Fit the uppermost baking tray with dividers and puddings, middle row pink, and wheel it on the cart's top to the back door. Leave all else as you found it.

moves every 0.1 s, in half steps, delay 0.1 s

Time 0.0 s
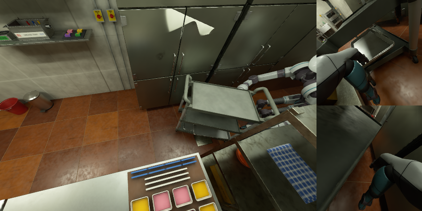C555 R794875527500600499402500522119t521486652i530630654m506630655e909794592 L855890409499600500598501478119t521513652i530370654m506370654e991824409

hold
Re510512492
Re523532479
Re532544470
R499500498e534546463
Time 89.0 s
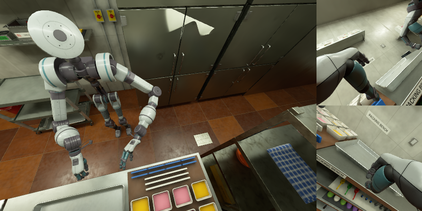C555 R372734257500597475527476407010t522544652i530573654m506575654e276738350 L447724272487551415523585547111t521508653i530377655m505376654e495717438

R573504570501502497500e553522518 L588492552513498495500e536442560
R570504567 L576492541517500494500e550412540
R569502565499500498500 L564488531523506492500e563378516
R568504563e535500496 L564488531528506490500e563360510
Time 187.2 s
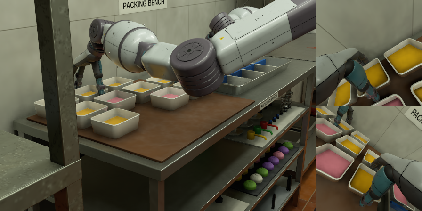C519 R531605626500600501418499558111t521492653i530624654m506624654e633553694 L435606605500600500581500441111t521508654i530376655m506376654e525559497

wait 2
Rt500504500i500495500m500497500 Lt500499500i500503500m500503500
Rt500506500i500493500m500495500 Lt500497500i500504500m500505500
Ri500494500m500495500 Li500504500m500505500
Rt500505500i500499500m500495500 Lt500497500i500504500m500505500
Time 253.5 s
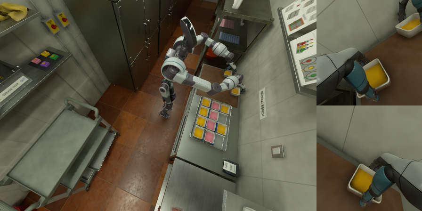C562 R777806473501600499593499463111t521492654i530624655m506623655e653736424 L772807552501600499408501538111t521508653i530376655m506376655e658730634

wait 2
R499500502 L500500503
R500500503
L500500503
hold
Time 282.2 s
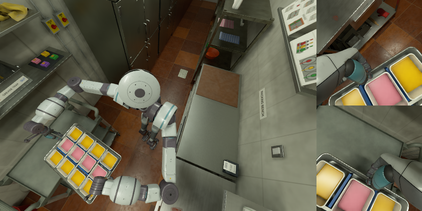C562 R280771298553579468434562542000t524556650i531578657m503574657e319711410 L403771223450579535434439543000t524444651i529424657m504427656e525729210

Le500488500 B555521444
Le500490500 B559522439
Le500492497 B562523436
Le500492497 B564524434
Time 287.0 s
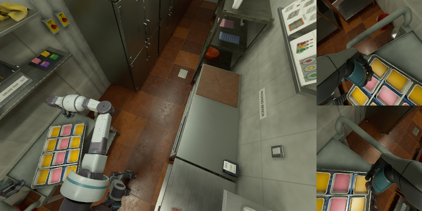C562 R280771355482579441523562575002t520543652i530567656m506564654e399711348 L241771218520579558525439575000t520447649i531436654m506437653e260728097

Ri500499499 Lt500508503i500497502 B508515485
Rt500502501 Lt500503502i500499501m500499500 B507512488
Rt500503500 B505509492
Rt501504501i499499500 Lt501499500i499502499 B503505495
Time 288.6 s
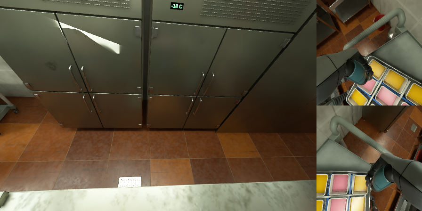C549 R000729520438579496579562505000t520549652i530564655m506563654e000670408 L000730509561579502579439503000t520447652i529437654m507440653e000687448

Rt502516494i499490496m501495498 Lt502495497i501505498m499499500 B496490510
Rt505531486i499480490m501490495 Lt500502500i499499500m499497502 B493482516
Rt506535482i498476488m501488494 Lt500503500i499498500 B490476521
Rt505527487i501481491m500492496 B489471525
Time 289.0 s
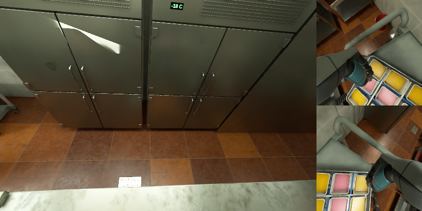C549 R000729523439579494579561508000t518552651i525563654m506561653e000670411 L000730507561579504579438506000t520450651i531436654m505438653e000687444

Rt505520491i505486494m500495497 Lm500499500 B488468528
Rt503512494i503491496m499497498 Lt502485494i500510496m501504497 B487467530
Rt502504497i503496498m500500499 Lt504470486i499520490m501510494 B487468530
Rt500497500i499502501m499502501 Lt506462480i498525487m501513493 B488470527
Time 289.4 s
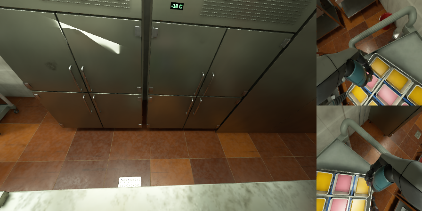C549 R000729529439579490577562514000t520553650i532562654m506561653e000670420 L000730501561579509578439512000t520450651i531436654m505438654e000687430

Rt500494501i500504502m500503502 Lt505471485i501521489m501509495 B490474523
Lt506478489i505516493m502505497 B492480518
Rt501504499i499496499m500499500 Lt505486493i504512495m502503499 B495487512
Rt503523492i498484493m501492496 Lt503493497i502507498m501501500 B498494506
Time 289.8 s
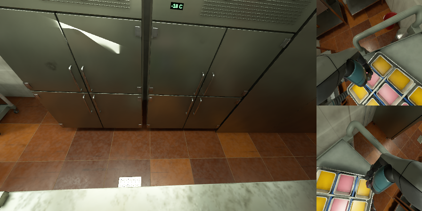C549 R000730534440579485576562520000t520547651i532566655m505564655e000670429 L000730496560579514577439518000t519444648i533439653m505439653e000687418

Rt500492502i499501500m500501500 Lt500503500i497497501m500499500
Rt500490503i500504501 Lt500509502i498494502m500497501
Rt500493502 Lt500509502i500495502
Rt500498501
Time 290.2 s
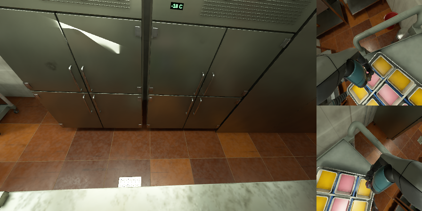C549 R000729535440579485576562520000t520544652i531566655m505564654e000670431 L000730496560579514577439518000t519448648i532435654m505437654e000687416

Ri499500500 Lt500500501i500502500m500501500
Rt501501501i499499500 Lt503481494i498514494m501506497
Rt501502501 Lt506465485i497525488m501512494
Ri500499500 Lt500511503i499496501m500498501
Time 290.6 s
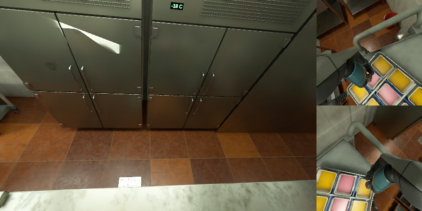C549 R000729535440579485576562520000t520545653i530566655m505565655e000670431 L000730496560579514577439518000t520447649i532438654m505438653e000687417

Rt500504500 Lt501512503
R500502500t500501500i500503500m500504500 L499502498t502511503i503490502m500492502
R502524499500494500500t500498500i500506499m500507500 L487524493500494500500t501508502i501489501m501490501
R503554496500484500500t500493500i500509499m500510500 L469552490500486500500t500506501i500489500m501489500
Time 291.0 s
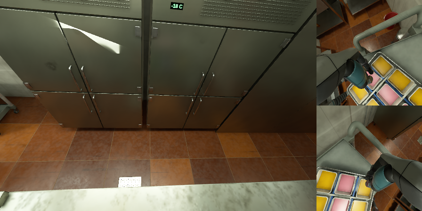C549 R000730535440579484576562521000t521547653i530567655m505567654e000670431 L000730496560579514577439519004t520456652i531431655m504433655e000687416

R502570495500480500500i500508500 L457570485500480500500t501505501i499494500
R502570495500480500500 L455570484502480499500t501502501
R502568495500480500500 L459568484502480499500
R503570494500480500500 L459568484500480500500e479524461
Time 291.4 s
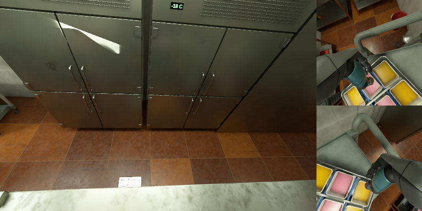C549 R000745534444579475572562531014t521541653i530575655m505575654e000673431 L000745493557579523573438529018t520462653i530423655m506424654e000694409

R504570495500482500500 L459570484500480500500i500501499e480522463
R504570495500482500500 L460568485501480502500t500499500e481524462
R503548496500488500500 L473548488501488502500t501499500i499501499
L488514495500496500500
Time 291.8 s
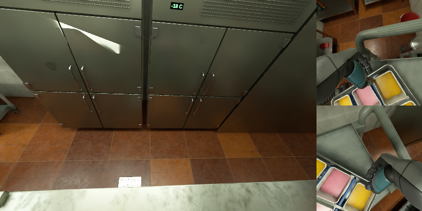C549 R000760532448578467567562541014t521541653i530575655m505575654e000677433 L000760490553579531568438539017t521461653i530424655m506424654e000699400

hold
R502502499502500499500
L503502501
R500500500
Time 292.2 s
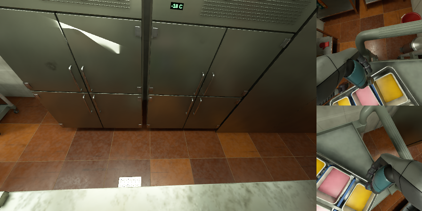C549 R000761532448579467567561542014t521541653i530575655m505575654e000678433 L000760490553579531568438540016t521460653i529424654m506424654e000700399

hold
hold
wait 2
L500500500
R500498500
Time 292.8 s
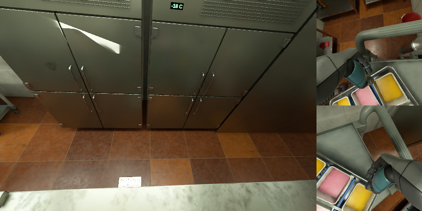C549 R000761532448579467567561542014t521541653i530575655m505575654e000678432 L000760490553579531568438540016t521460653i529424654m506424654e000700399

hold
hold
hold
R501526497 L499524498499498503500
R501550497501498497500 L499548498497496504500
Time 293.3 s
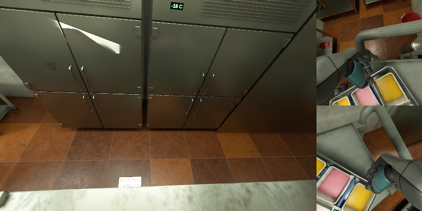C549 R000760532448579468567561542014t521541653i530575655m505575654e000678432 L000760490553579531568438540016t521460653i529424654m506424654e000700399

R501558497503498496500 L502556499497498504500
R498546501503500496500 L504544503499500503500
R499534498e496502505 L503534501499500503500
R497526495502500499500 L502526499
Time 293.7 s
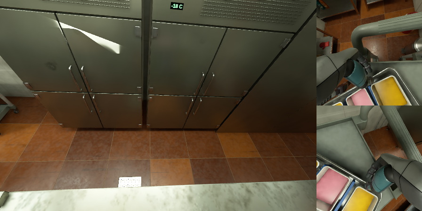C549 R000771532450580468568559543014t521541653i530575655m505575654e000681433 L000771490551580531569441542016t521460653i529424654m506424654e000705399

R495512496 L504514503
R490508494 L509508504
R487508493498500501500 L513508507502500499500
R489512492497500504500t501499500 L514510508503500496500e505502504
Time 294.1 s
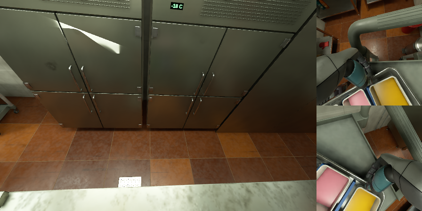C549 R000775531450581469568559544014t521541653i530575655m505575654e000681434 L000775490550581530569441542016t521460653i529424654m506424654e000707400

R489510492497500504500 L512508509503500496500
R489506492497500504500 L511504508503500496500
R491504496 L506504503
Rt500497501
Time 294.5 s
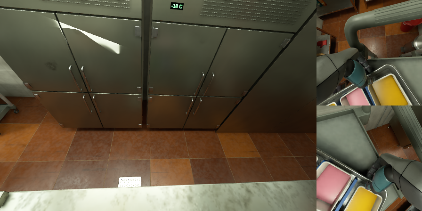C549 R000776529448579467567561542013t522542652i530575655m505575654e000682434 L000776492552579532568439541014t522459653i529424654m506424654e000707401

hold
Rt500496502
hold
Rt500495502 Lt499502501
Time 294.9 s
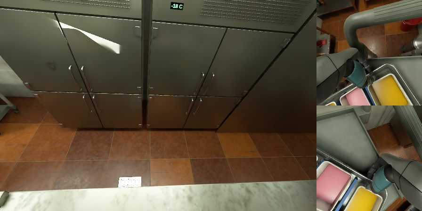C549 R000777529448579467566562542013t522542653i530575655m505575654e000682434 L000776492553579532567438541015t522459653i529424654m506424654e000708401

hold
L499500498
Rt500495501
Lt500501500
Rt500494500
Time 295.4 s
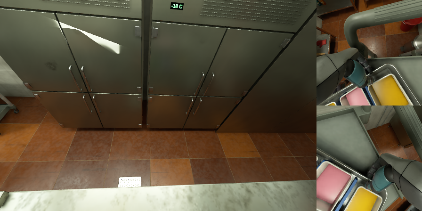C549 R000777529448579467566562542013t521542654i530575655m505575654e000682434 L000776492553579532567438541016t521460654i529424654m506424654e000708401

hold
Rt500504500i500496500m500496500 Lt500495500i500502501m500504500
Rt500504500i500494500m500495500 Lt500494500i500504500m500505500
Ri500494500m500495500 Lt500494500i500505500m500505500
Rt500505500i500494500m501495500 Lt500494500i500506500m500505500
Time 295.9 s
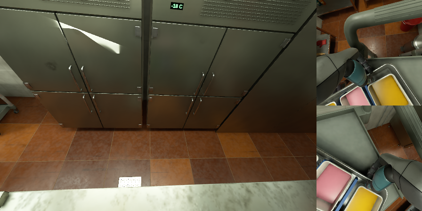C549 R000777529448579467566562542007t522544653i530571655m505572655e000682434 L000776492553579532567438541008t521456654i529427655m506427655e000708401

Ri500494500m500495500 Lt500494500i500505500m500500499
Rt500504500i500499499m500499500 Lt500496500i500501500m500501500
Rt500501500i500497499m500499500 Lt502484494i500510496m500506497
Rt501516494i499487495m501494497 Lt504470485i500521490m501513494
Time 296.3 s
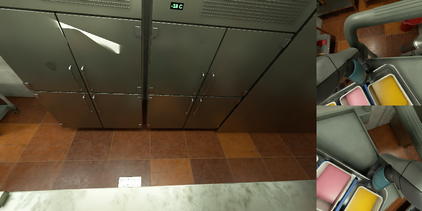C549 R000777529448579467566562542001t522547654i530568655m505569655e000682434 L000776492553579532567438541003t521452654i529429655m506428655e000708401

Rt504532486i498477490m501488494 Lt506459477i499529485m501516492
Rt506542477i498470484m501485491
R499492498i497471485m501486492 L497490499i498527487
R497480499t505542477 L498480501
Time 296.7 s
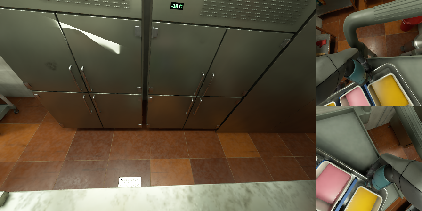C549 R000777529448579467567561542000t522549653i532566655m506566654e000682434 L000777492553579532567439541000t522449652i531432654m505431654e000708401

R496470497t505541478i497471485m501486493 L501468502
R498458496i498469484 L502456504
R497452495502502504500 L500450509502502499500
R498454492502506504500 L502452517504504498500
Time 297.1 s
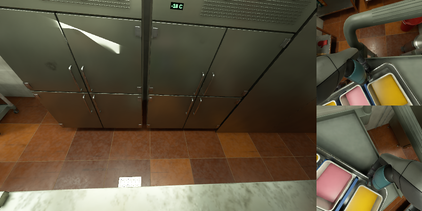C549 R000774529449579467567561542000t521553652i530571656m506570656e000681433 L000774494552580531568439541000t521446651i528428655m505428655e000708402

R503448489499508503500 L498448526504508498500
R502460487499510503500 L502460540502510499500e521484534
R501470490501514502500 L503468555502512499500e529484541
R499484487501514502500 L507482558502512499500e533490543
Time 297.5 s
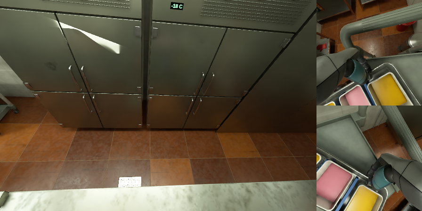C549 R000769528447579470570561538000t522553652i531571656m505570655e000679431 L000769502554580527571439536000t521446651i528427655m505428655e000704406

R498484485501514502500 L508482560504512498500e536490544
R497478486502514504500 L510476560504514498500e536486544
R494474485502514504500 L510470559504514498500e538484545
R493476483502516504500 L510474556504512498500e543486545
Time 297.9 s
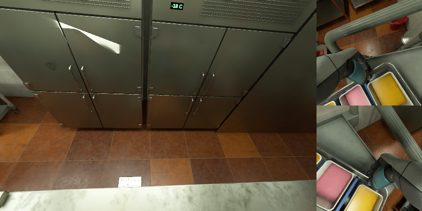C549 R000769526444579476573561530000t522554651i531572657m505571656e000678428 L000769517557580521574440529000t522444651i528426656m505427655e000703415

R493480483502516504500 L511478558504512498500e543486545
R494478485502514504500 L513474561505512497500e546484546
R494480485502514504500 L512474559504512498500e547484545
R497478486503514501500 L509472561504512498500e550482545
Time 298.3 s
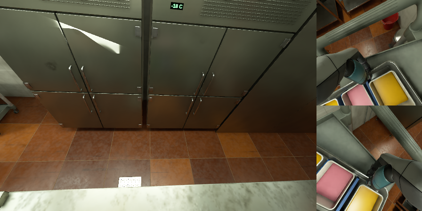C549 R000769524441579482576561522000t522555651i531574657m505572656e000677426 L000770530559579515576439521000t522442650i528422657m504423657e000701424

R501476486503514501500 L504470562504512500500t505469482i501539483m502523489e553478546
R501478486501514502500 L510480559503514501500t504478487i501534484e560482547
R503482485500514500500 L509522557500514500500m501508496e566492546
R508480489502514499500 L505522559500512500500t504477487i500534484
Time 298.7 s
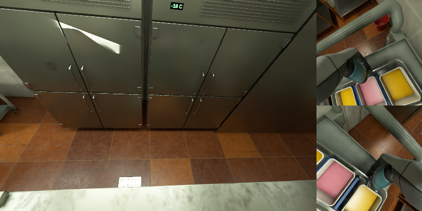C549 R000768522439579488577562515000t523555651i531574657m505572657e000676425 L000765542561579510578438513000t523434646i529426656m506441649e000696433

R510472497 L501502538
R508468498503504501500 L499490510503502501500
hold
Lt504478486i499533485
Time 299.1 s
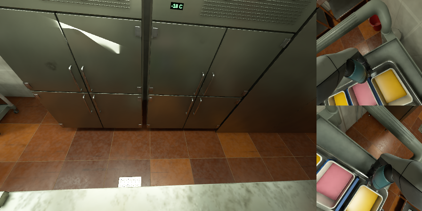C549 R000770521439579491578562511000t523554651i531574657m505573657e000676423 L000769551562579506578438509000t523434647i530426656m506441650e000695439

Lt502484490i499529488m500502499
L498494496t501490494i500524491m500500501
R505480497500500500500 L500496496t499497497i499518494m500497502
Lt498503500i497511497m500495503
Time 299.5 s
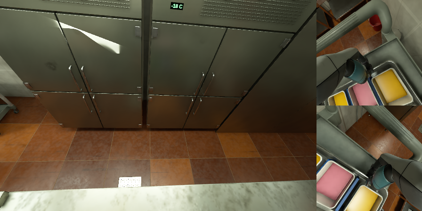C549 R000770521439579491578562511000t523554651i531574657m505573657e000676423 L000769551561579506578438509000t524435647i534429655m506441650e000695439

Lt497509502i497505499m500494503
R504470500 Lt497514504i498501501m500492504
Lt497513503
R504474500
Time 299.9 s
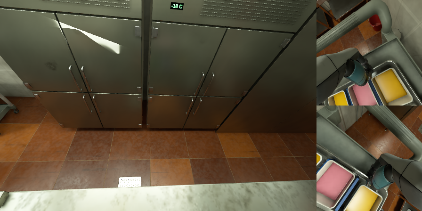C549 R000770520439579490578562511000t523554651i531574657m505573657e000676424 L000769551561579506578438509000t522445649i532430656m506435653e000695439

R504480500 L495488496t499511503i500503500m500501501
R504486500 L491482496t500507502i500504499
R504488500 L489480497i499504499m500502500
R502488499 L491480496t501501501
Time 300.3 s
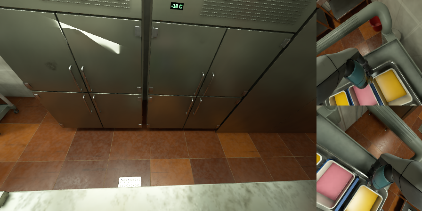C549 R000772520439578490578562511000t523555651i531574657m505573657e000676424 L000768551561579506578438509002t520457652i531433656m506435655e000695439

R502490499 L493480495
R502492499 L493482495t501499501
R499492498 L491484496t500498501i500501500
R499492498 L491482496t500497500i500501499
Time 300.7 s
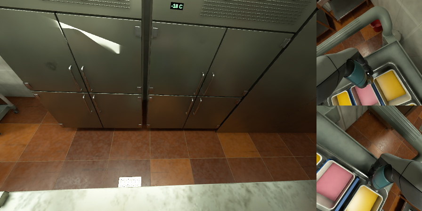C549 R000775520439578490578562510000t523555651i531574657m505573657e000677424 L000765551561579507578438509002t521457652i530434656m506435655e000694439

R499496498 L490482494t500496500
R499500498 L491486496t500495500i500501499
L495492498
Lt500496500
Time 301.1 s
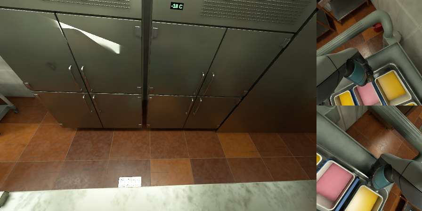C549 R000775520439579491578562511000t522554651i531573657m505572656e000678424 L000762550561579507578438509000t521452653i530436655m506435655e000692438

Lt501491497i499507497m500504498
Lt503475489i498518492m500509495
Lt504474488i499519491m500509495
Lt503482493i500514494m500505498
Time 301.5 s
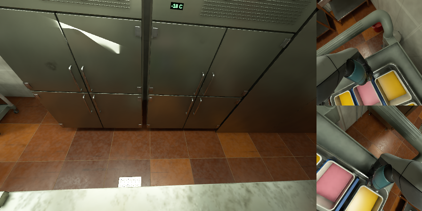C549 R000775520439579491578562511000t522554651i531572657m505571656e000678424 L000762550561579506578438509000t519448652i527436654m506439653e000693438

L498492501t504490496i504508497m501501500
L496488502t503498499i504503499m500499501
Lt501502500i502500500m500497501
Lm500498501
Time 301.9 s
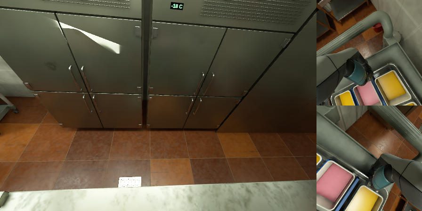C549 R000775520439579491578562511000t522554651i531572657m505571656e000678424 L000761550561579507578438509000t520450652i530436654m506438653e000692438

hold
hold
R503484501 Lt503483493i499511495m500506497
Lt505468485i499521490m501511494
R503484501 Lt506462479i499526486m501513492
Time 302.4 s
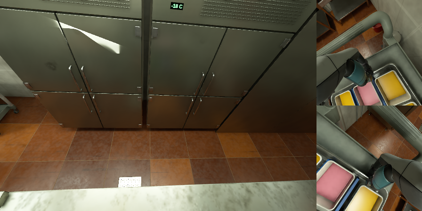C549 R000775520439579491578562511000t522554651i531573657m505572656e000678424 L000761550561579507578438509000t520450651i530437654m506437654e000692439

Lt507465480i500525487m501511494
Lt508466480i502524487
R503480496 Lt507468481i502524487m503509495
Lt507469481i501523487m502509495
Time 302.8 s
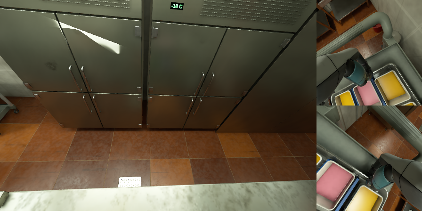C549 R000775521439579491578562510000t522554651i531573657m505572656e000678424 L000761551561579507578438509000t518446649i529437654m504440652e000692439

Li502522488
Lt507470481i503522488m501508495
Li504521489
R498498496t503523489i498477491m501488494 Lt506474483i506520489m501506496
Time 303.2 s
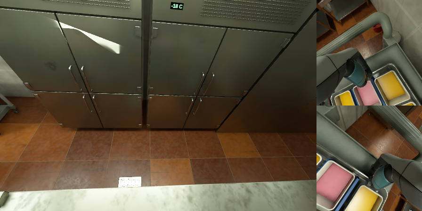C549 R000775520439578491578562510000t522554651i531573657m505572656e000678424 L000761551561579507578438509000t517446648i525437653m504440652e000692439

Rt500504499i500496499m500498499 Lt504488492i506509496m500497500
Rt500499500i500501500m500501500 Lt502510501i506490503m499486503
Lt501520504i506479505m499483504
R501498497t500499500i500499500m500500499 Lt501519504i503479505m499484504
